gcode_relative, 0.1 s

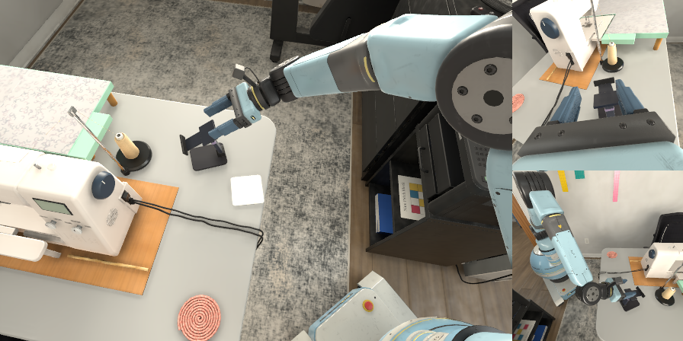R 949 153 187, 31 84 -45, 94 -35 -1, 64. Camera 534 314 753, 37 -27 -89, -57 -82 2

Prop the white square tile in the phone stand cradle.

G91 G1 X-14.0 Y0.7 Z2.1 A-2.7 B1.1 C-1.2 S58.4
